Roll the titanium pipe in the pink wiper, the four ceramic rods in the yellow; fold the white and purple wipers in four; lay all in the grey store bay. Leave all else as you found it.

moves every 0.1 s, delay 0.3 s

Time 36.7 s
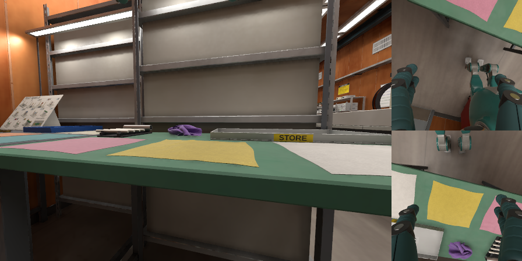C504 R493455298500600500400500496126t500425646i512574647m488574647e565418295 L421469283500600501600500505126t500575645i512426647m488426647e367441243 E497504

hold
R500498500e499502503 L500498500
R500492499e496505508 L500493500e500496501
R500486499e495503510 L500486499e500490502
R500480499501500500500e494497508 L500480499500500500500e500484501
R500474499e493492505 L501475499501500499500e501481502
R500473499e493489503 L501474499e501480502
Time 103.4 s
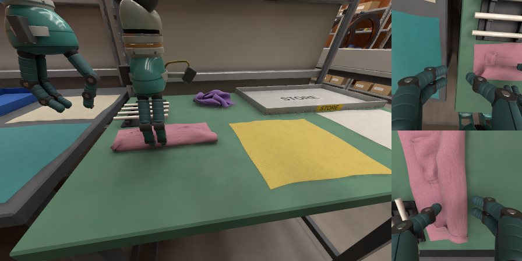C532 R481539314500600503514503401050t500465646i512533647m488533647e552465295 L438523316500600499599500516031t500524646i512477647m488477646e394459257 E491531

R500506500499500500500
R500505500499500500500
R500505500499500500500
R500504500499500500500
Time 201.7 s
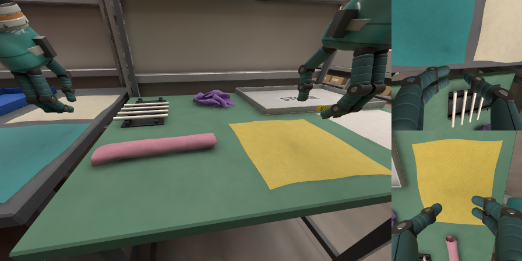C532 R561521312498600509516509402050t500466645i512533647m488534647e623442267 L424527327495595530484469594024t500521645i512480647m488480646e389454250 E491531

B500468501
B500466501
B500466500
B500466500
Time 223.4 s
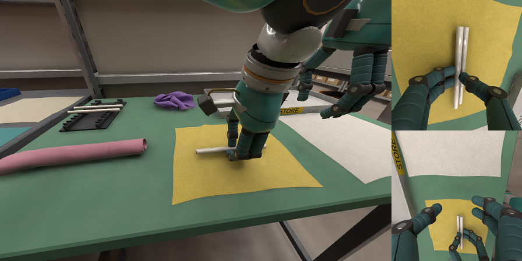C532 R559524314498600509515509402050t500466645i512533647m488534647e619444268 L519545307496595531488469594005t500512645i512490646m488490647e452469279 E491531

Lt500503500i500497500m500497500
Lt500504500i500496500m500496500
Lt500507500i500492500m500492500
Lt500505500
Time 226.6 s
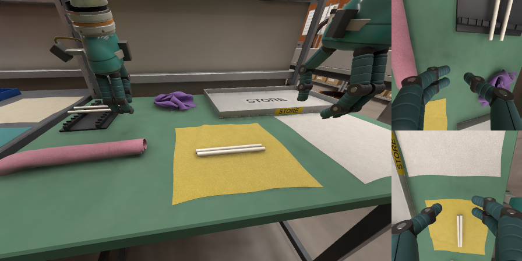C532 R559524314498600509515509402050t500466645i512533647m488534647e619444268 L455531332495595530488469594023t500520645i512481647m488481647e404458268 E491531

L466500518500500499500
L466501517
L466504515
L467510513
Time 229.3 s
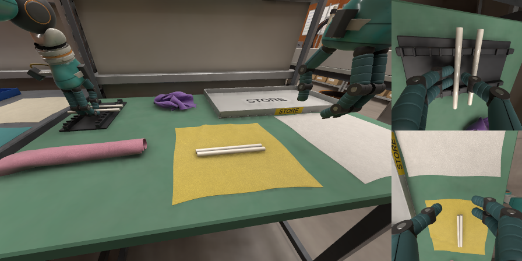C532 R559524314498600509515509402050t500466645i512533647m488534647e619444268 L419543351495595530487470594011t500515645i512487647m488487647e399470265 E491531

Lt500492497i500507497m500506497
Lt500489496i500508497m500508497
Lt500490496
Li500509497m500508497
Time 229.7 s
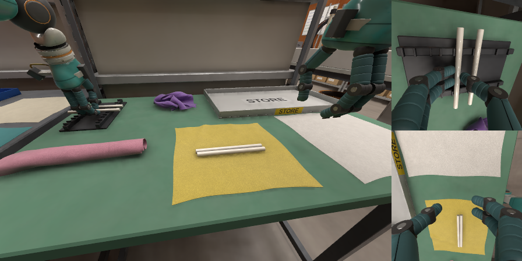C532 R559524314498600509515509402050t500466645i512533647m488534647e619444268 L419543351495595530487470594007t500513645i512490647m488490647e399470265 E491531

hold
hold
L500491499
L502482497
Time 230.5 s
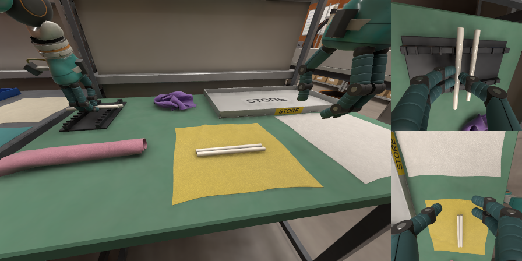C532 R559524314498600509515509402050t500466645i512533647m488534647e619444268 L419539350495595530487469594004t500512645i512491647m488490647e398467265 E491531

L535496485
L535499482
L534500480
L533500479
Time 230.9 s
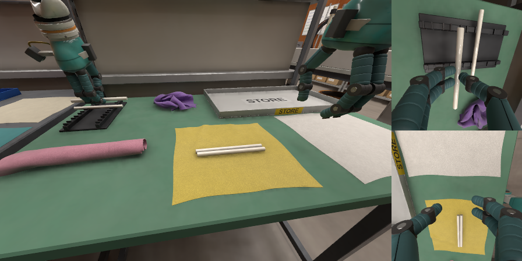C532 R559524314498600509515509402050t500466645i512533647m488534647e619444268 L432532345495595530487469594004t500512645i512491647m488490647e399461265 E491531

L532500478
L531501477
L531502476
L531501476500501501500
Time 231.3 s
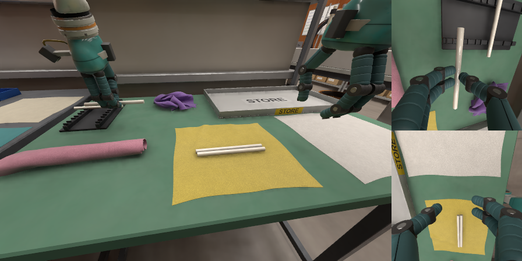C532 R559524314498600509515509402050t500466645i512533647m488534647e619444268 L447532337496595530487469594004t500512645i512491647m488490647e401460266 E491531

L531500476
L531501476
L532502476
L532501477
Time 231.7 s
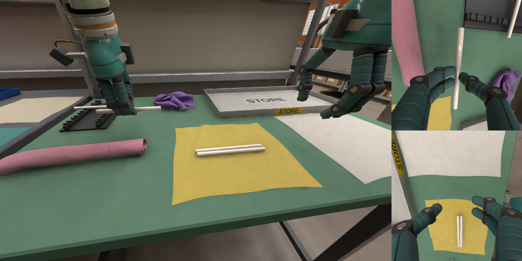C532 R559524314498600509515509402050t500466645i512533647m488534647e619444268 L461532327496595531488469594004t500512645i512491647m488490647e405459268 E491531

L532501478e521497509
L533501478
L534502480
L535502482
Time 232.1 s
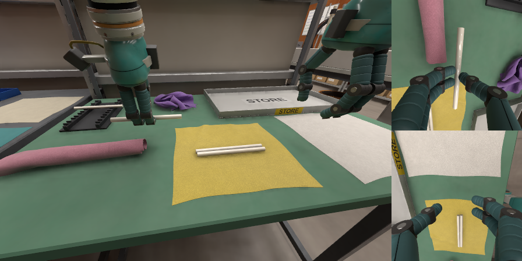C532 R559524314498600509515509402050t500466645i512533647m488534647e619444268 L475533316495595531488469594004t500512645i512491647m488490647e411459272 E491531

L536502485
L537503488
L538506492
L538508496
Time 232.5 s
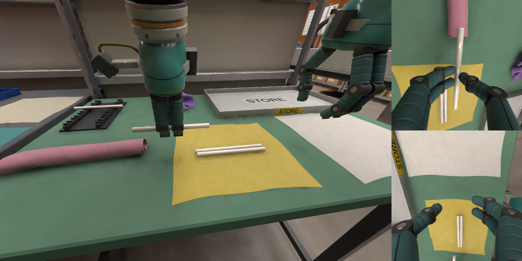C532 R559524314498600509515509402050t500466645i512533647m488534647e619444268 L489533308496595531488469594004t500512645i512491647m488490647e423459276 E491531

L537513498
L534516499
L526515500
L517510500500500500500
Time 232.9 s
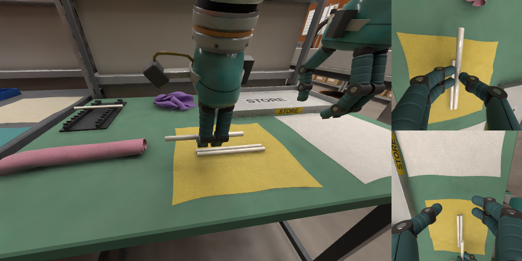C532 R559524314498600509515509402050t500466645i512533647m488534647e619444268 L506536304496595530488469594004t500512645i512491647m488490647e438462279 E491531

L509505500
hold
hold
hold
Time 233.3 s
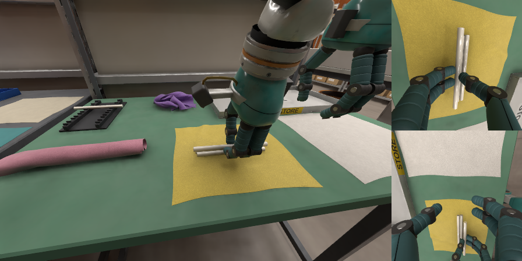C532 R559524314498600509515509402050t500466645i512533647m488534647e619444268 L518542304495595530488469594004t500512645i512491647m488490647e450467279 E491531

L500501500
L500502500
L501503500
L501504501
L501505501
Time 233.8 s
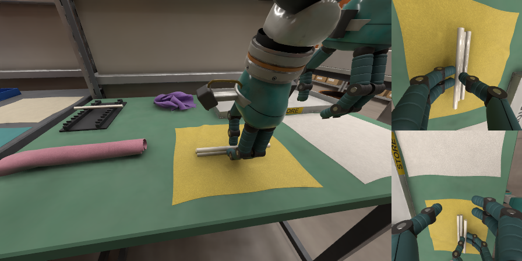C532 R559524314498600509515509402050t500466645i512533647m488534647e619444268 L518542304495595530488469594004t500512645i512491647m488490647e451467279 E491531

L501505500
L502504500
L501503500
L500502500
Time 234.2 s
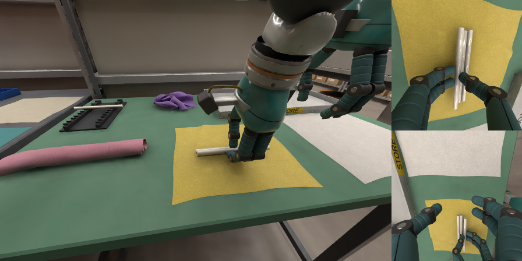C532 R559524314498600509515509402050t500466645i512533647m488534647e619444268 L519544304496595530488469594004t500512645i512491647m488490647e451469279 E491531

hold
hold
hold
Lt500493497i500507497m500506497
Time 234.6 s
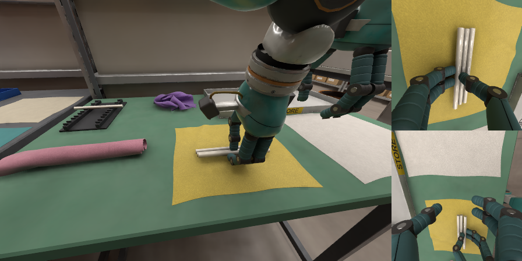C532 R559524314498600509515509402050t500466645i512533647m488534647e619444268 L519546304495595530488469594004t500512645i512491647m488490647e452469279 E491531

Lt500498499i500502499m500502499
Lt500501500i500499500m500499500
Lt500502500i500498500m500498500
Lt500503500i500497500m500497500
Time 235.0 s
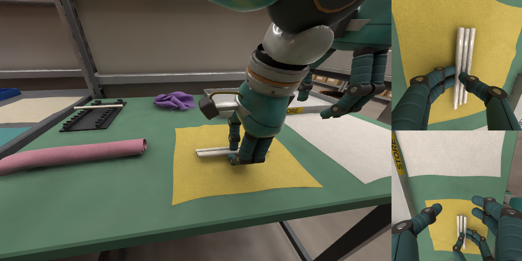C532 R559524314498600509515509402050t500466645i512533647m488534647e619444268 L519546304496595530488469594004t500512645i512491647m488490647e452469279 E491531

Lt500505500i500493500m500494500
Lt500506500i500491500m500492500
Li500493499
Lt500503500
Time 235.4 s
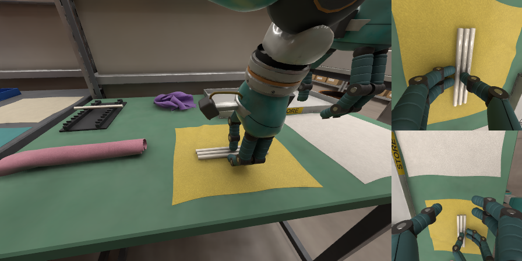C532 R559524314498600509515509402050t500466645i512533647m488534647e619444268 L519546304496595530488469594009t500514645i512489647m488488647e452469279 E491531

hold
hold
hold
L500491499
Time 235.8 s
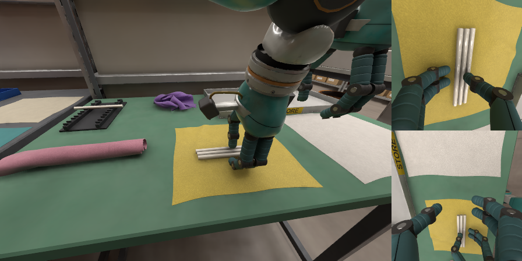C532 R559524314498600509515509402050t500466645i512533647m488534647e619444268 L519546304496595530488469594022t500520645i512481646m488481647e452469279 E491531

L497483498e497485501
L487478500e487482501
L476479502
L468483505
L465489507
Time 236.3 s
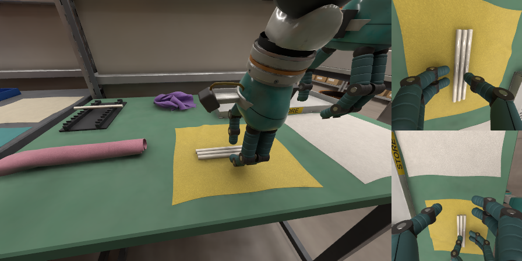C532 R559524314498600509515509402050t500466645i512533647m488534647e619444268 L519542304496595531488469594023t500520645i512480646m488481647e451466279 E491531

L464493509
L464495511
L465497514
L466498516
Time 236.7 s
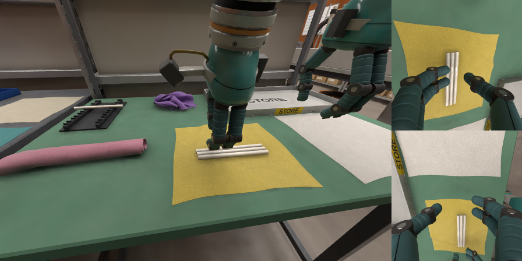C532 R559524314498600509515509402050t500466645i512533647m488534647e619444268 L506534306496595531488469594023t500520645i512480646m488481647e438461279 E491531

L466499518
L467499519
L469498521e479496492
L469498522e482496493
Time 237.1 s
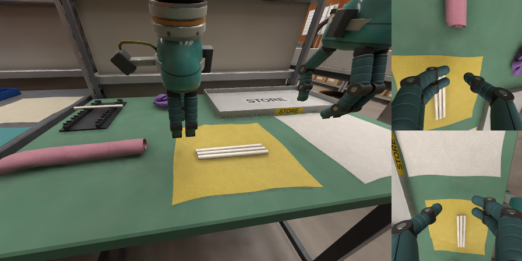C532 R559524314498600509515509402050t500466645i512533647m488534647e619444268 L491533311496595530488469594023t500520645i512480646m488481647e424459276 E491531

L470498523
L470500523
L471499524
L471499524
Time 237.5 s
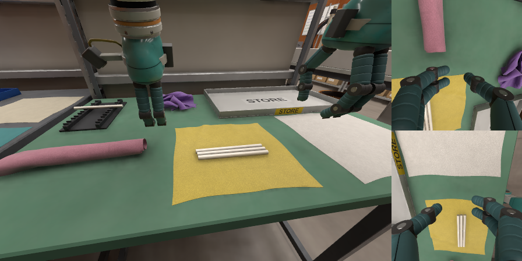C532 R559524314498600509515509402050t500466645i512533647m488534647e619444268 L477532320495595530488469594023t500520645i512480646m488481647e415458273 E491531

L471499524
L471500524500499499500
L470500524
L470499524
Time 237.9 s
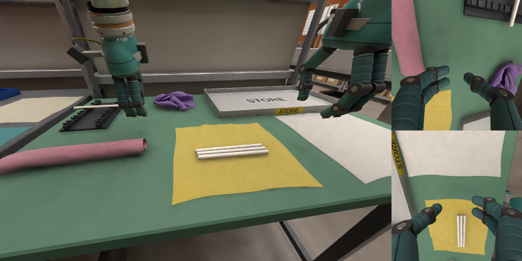C532 R559524314498600509515509402050t500466645i512533647m488534647e619444268 L463532330495595530488469594023t500520645i512480646m488481647e409459271 E491531

L470499523
L470500522
L469500521501500500500
L468500520
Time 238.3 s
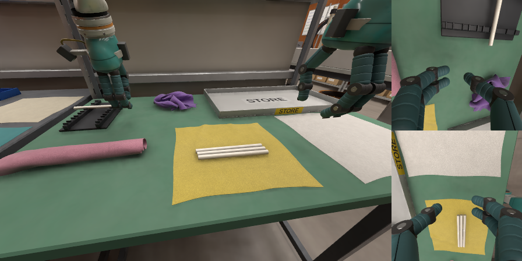C532 R559524314498600509515509402050t500466645i512533647m488534647e619444268 L450531341496595530487470594023t500520645i512480646m488481647e406461269 E491531

L467501518
L467504516
L468510514
L470515512
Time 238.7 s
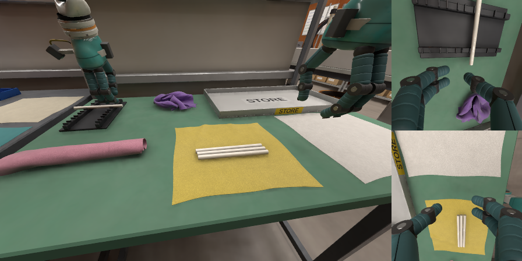C532 R559524314498600509515509402050t500466645i512533647m488534647e619444268 L436531350495595530487469594023t500520645i512480646m488481647e404463269 E491531

L477515509
L485510506
L493505502
L498501501
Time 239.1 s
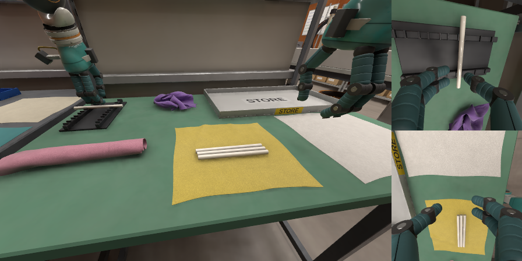C532 R559524314498600509515509402050t500466645i512533647m488534647e619444268 L422535356495595530487469594023t500520645i512480646m488481647e404468269 E491531

hold
L500500500
L500501500
L499505501
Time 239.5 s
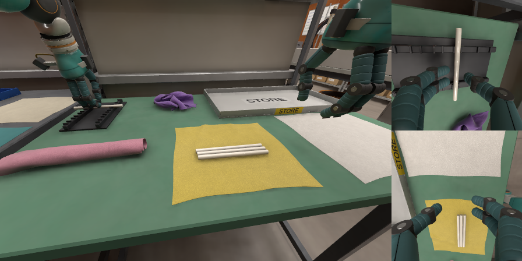C532 R559524314498600509515509402050t500466645i512533647m488534647e619444268 L418538358495595531487469594023t500520645i512480646m488481647e405470269 E491531

L500510503
L500512504
L500511503
L499507502
hold
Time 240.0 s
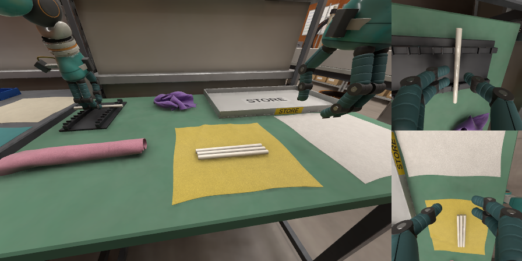C532 R559524314498600509515509402050t500466645i512533647m488534647e619444268 L418540359495595531487469594023t500520645i512480646m488481647e406471270 E491531

hold
hold
Lt500495500i500505500m500506500
hold
